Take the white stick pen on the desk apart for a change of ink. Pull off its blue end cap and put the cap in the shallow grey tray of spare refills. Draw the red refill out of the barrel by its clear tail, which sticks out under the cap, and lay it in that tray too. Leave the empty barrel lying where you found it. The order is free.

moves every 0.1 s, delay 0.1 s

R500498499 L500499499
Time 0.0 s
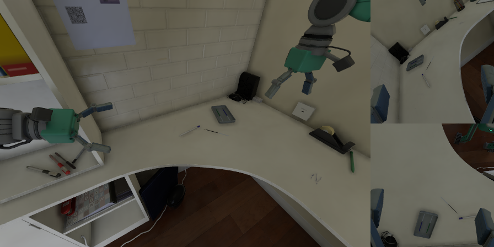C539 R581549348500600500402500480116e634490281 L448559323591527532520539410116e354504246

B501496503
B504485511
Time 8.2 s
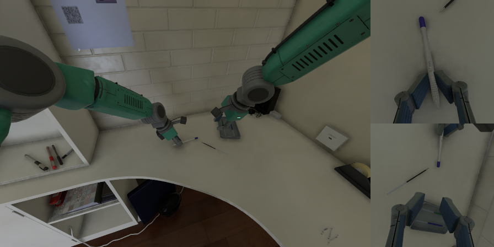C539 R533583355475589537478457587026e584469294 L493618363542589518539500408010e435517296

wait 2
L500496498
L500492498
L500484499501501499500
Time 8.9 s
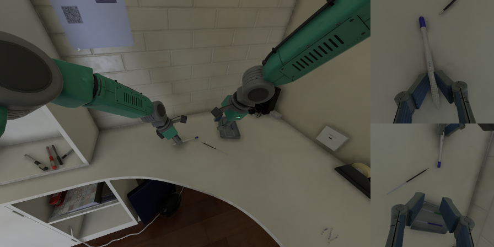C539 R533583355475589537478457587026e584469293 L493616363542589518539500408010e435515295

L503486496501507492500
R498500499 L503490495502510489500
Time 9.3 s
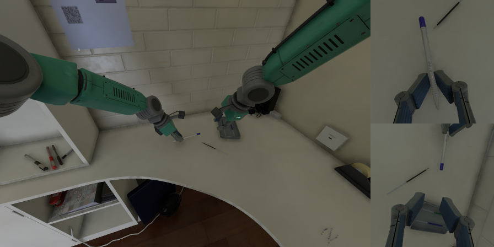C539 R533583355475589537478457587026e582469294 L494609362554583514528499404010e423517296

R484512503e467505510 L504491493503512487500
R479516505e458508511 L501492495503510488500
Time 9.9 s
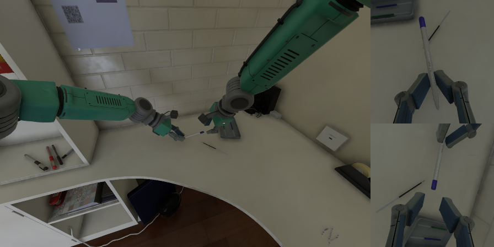C539 R524591358475589537477457588026e564472298 L496606359571570506509500400010e412527296

Re499504504
R499499499
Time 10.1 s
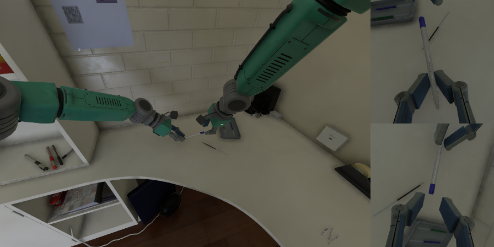C539 R523592358475589537478457588026e561473298 L496606359572569506509500400010e412528296

hold
hold
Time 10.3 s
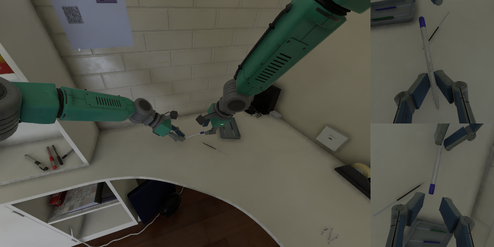C539 R522592358475589537478457587026e561473298 L496606359572569506508500400010e412528296

R499500499
R498502499
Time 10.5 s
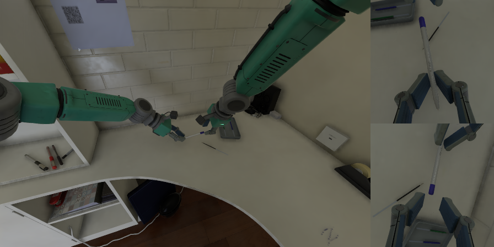C539 R522593358475589537478457587026e561473298 L496606359572569506509500400010e412528296

R496507500500500501500
R495510502
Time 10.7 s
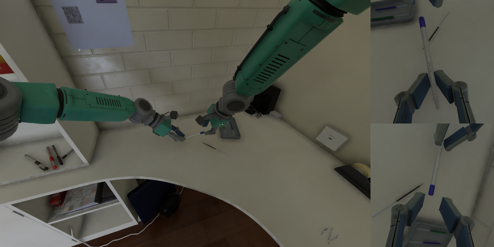C539 R522594358475589537478457588026e559474299 L496606359572569506509500400010e412528296

R494511503
R495511502500501500500
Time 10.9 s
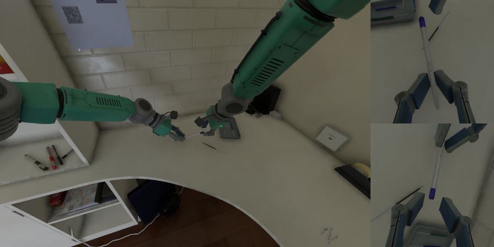C539 R521596359474589537478457588026e557475299 L496606359572569506509500400010e412528296

R496508500
R497504500e497507506
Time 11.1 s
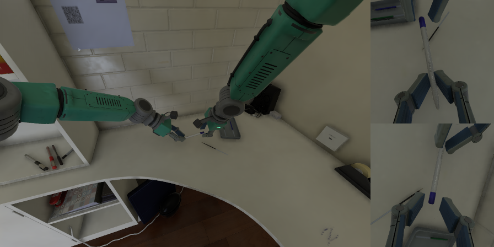C539 R520599360474589537479457588026e552477300 L496606359572569506509500400010e412528296

R498501500e502505506
Re503504505
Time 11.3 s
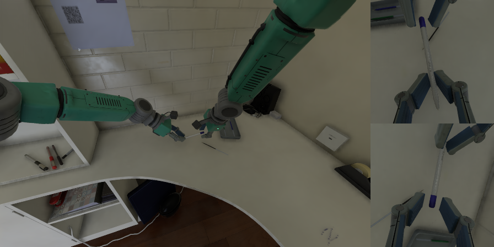C539 R519600360474589537479457588026e552478301 L496606359572569506509500400010e412528296

hold
R500499498500500500474
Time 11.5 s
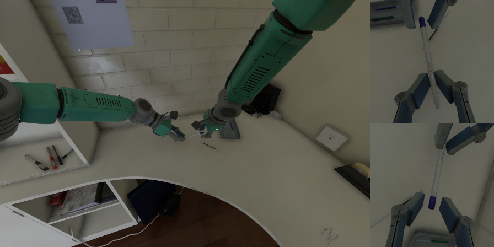C539 R519600360474589537479457588026e552478301 L496607359572569506509500400010e412528296

hold
hold
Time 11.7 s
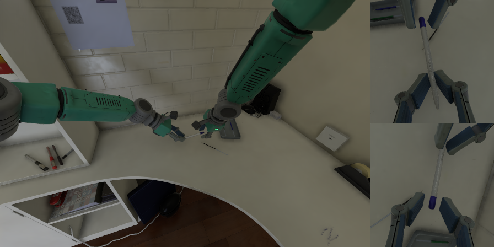C539 R519600360474589537479457588026e552478301 L496607359572569506509500400010e412528296

hold
hold
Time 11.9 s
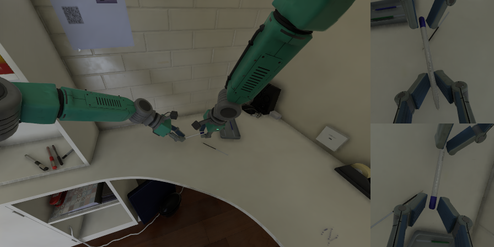C539 R519600360474589537479457588010e552478301 L496607359572569506509500400010e412528296

hold
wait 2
R503497499
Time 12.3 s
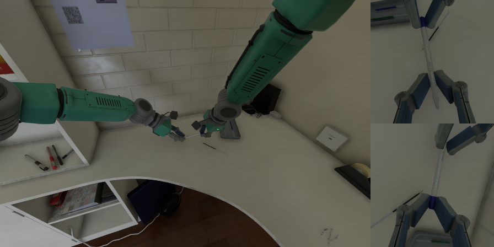C539 R519600360474589537479457588010e552478301 L496607359572569506509500400010e412528296

R508496499
R514494500
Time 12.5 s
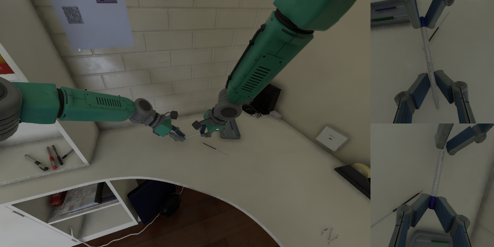C539 R520600360474589537479457588010e553478301 L497606359572569506508500400010e412528296

R516493500
R515494501500501501500
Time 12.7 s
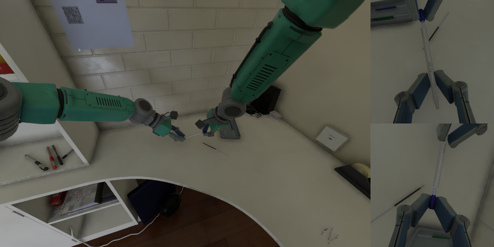C539 R523599360474589537479457588010e556477301 L496607359572569506509500400010e412528296

R513496503499502501500
R513499509497504502500 L500498499
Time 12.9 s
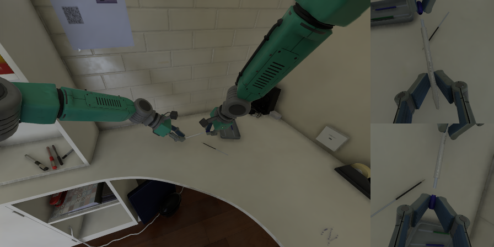C539 R526598361474589537480457588010e560476301 L496607359572569506509500400010e412528296

R515503516495507504500e555522520
R520506523493511507500e566534522
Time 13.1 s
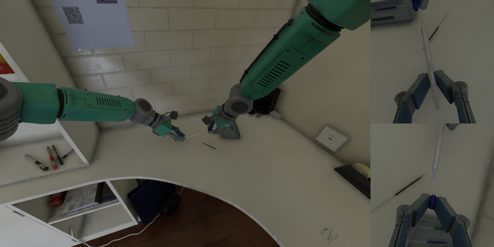C539 R529598364474590536484459590010e568478304 L497606359572569507509500400010e412528296

R523507528492513509500e569543521
R526506532491514510500e565548517
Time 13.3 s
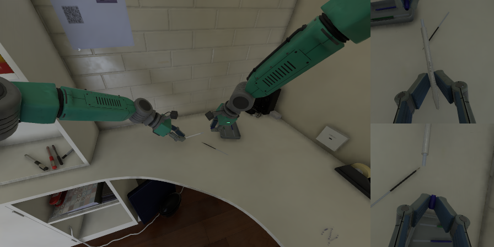C539 R535600370471590532497465594010e588487309 L496606359572569506509500400010e412528296

R527506532490514510500
R526507532490514510500
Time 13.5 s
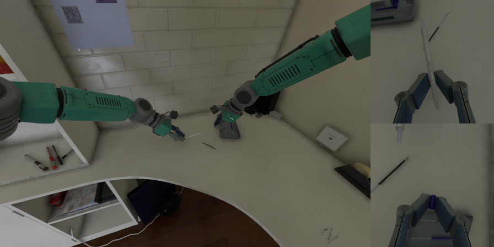C539 R539601376468590530506471595010e594492311 L496606359572570506509500400010e411528296

R525507532491514510500
R525506532491514509500
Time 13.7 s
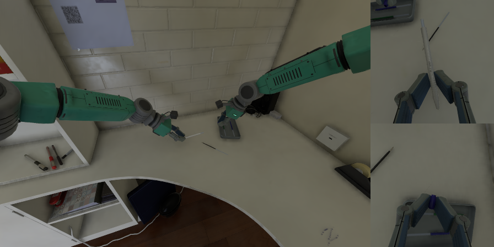C539 R546604384464590525520481596010e606506313 L496606359572570506509500400010e411528296

R525506531491514509500
R523505528492513508500
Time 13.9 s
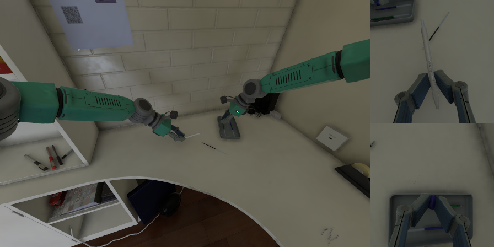C539 R551605391460589523531489595010e609513314 L496606359572570506509500400010e411528296

R519505524493511507500
R513502517495508505500
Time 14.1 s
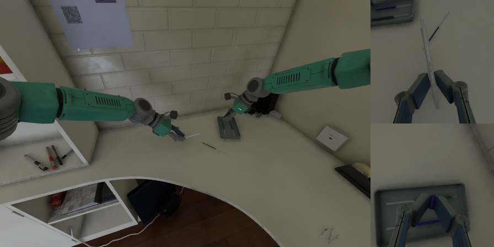C539 R555606395458588522537495593010e609516315 L496606359572570506509500400010e411528296

R508501510497505503500
R503499504
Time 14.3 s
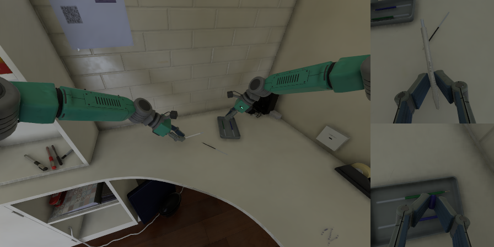C539 R558607399456587520542500591010e609522316 L496606359572570506509500400010e411528296

R500498500500501500500
hold
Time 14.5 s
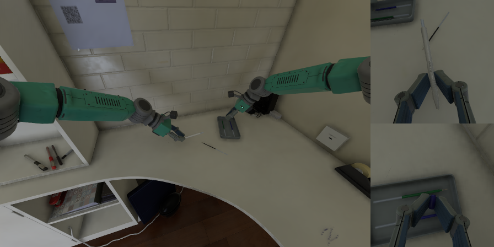C539 R558608400456587520543501590010e609522316 L496606359572569506509500400010e411528296

hold
hold
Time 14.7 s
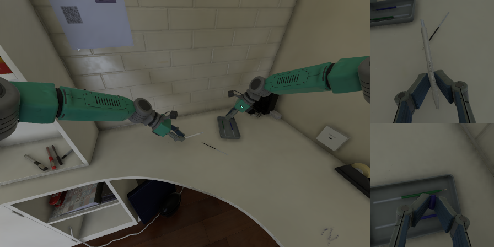C539 R558607400456587521543500590010e609522316 L496606359572569506509500400010e411528296

hold
R500507496
R501515495e501515502
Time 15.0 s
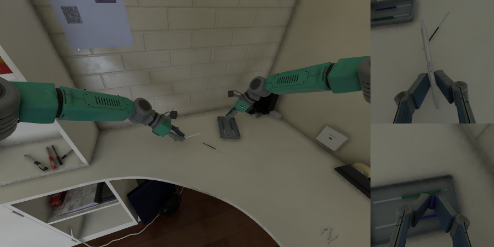C539 R558608400456587521543500590010e609522317 L496606359572569506509500400010e411528296

R501519496500501500500
R500515498
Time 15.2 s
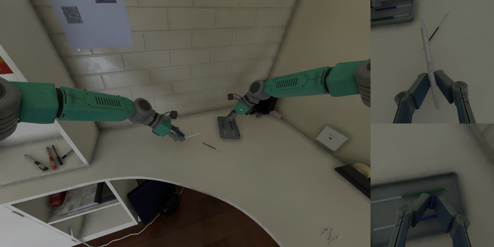C539 R558613399456587521544501590010e609525317 L496606359572569506509500400010e411528296

R499510498
R499506498501500500510
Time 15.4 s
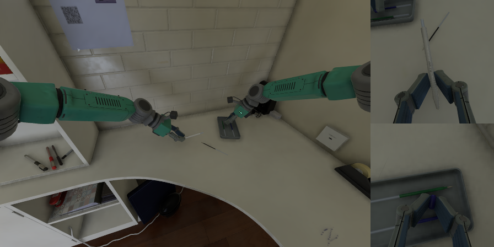C539 R558616399456587521544501590010e609526317 L496606359572570506509500400010e411528296

R499503499501500500506
hold
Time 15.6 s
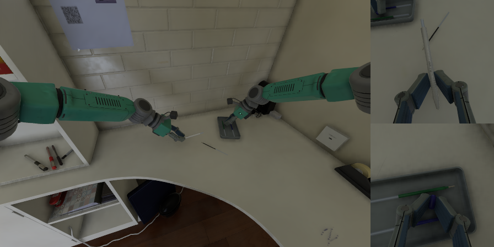C539 R558617399456587521544500590010e609527317 L496606359572569506509500400010e411528296

hold
hold
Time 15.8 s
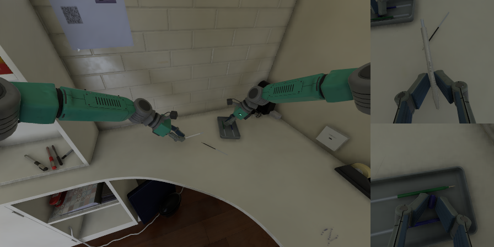C539 R558617399456587522544500590019e609528317 L496606359572569506509500400010e411528296

hold
hold
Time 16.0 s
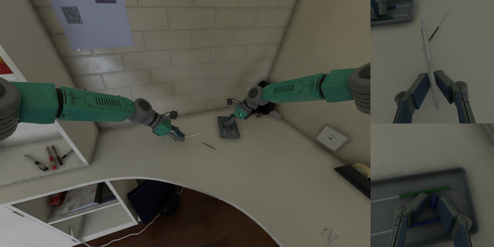C539 R558617399456587522544500590016e609528317 L496606359572569506509500400010e411528296

hold
R500489498
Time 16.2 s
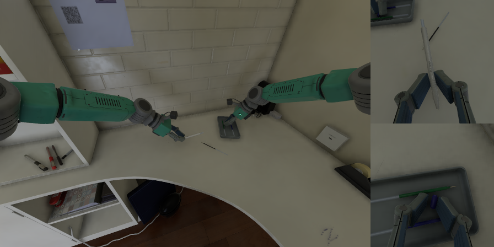C539 R558617399456587522544500590016e609528317 L496606359572569506509500400010e411528296

R499480498
R497470496501499499500
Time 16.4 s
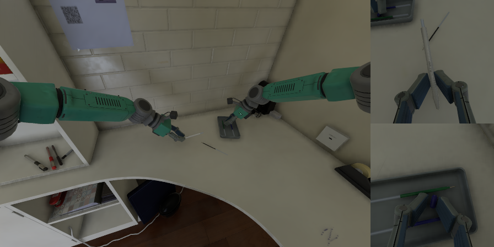C539 R558614399456587522544500590016e609525317 L496606359572569506509500400010e411528296

R494468492502497498507
R489473486504494496500
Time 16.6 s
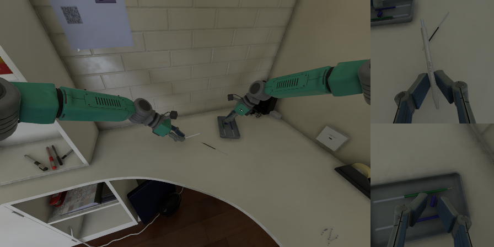C539 R557607397457587522542498591016e610520315 L496606359572569506508500400010e411528296

R484482478505492494500e499479495
R477485471507489492500e496475494
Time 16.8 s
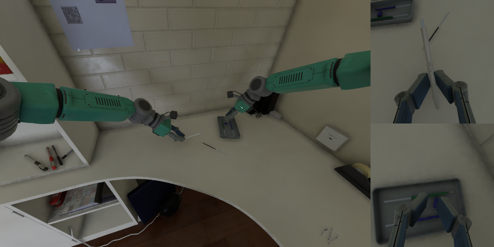C539 R554604393459588523537493593023e610515314 L496606359572569506509500400010e411528296

R473484467509487491500
R471484464510485490500
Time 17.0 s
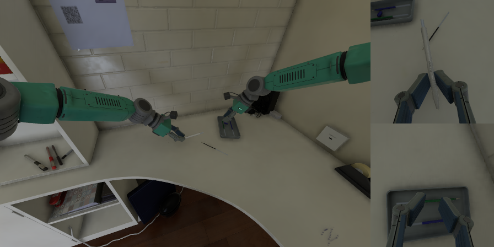C539 R549601387462589525528485595023e609507312 L496606359572569506508500400010e411528296

R472484463510485490500
R472484464510485490500
